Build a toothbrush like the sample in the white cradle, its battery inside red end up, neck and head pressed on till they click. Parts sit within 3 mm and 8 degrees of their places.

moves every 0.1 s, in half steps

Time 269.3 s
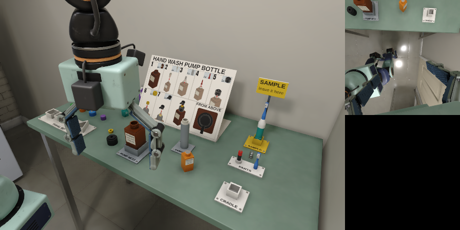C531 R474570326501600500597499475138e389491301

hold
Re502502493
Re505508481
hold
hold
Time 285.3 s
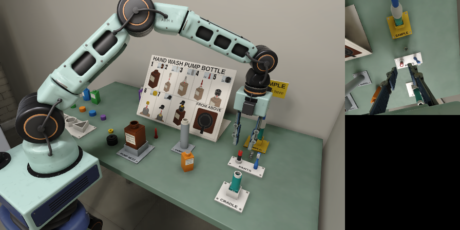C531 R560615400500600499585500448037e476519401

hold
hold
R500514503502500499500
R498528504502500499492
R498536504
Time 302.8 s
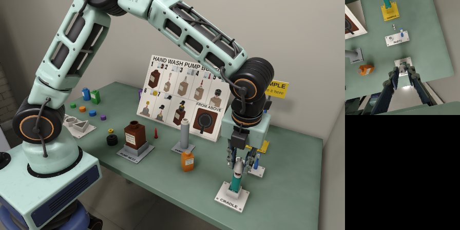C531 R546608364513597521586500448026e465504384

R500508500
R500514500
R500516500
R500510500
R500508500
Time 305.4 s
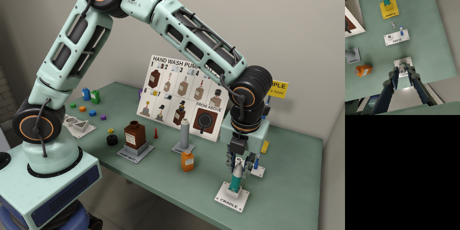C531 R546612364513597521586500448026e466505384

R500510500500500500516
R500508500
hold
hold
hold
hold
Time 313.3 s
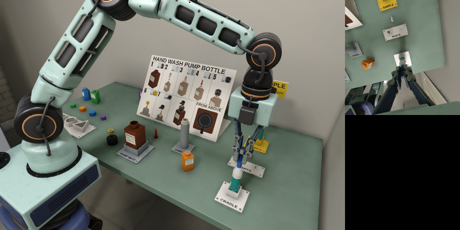C531 R546601365500600500585500448009e467508393

hold
hold
hold
R500516500
R500506500
R500496500
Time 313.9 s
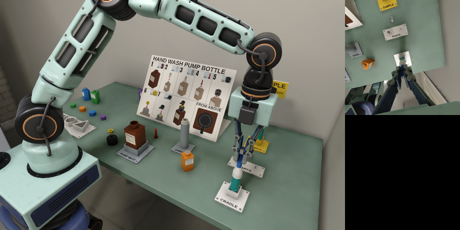C531 R546600365500600500585500448009e467507393

R500488500
R500488500
hold
hold
R501506502
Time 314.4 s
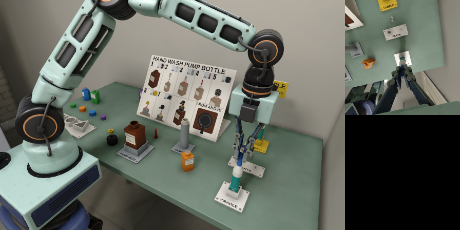C531 R546599365500600500585500448009e466507393

R501510502500500500523
R500508500
hold
hold
R500496500500500500540
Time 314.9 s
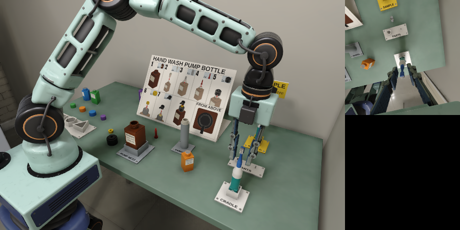C531 R546600365499600500585500448034e467507393

R500478500500500500540
R500454500500500500540
R496426495500500500536
R494406489
R487402477e481484487
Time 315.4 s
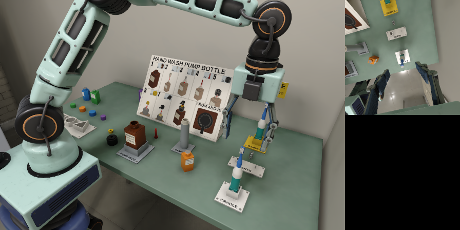C531 R545582364500600500585500448085e463504391

R482410468
R483434473
R487458477
R494482489
R499494496
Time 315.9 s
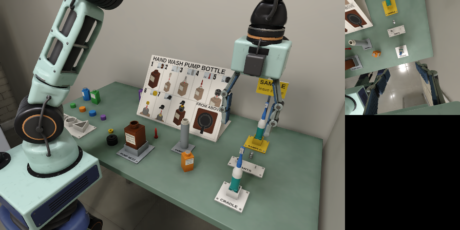C531 R542569358500600500585500448085e459501387

R500500500
hold
hold
hold
hold
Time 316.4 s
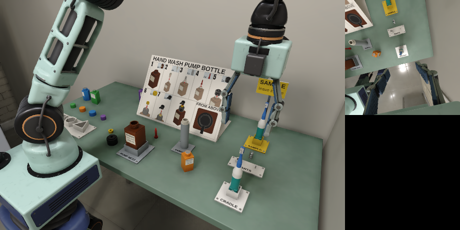C531 R542569358499600500585500448085e459501387

hold
hold
hold
hold
hold
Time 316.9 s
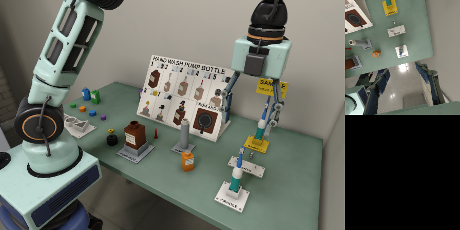C531 R542569358499600500585500448085e459501387

done
